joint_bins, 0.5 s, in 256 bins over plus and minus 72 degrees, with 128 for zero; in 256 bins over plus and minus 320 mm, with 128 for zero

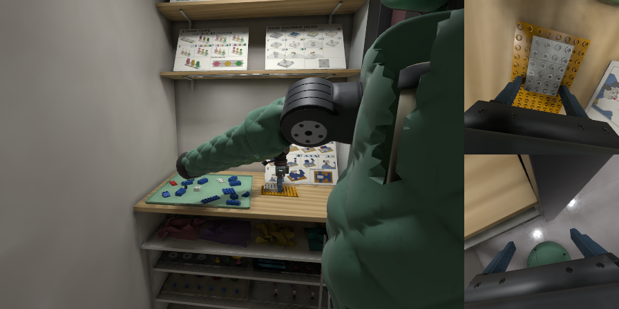R joints 60 39 -99 144 -146 98 -76, 423 -61 24, 34 0 -94, 0 -100 0, 110. L joints 39 58 -49 111 65 -93 142, 685 379 30, 1 0 -100, 98 17 1, 75. Torso joints 758. Base. Camera -505 241 472, 92 31 -22, 32 -95 0

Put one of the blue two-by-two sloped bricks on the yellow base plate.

128 128 128 128 128 128 128 255 128 133 131 131 132 127 125 175 128 128 128 128
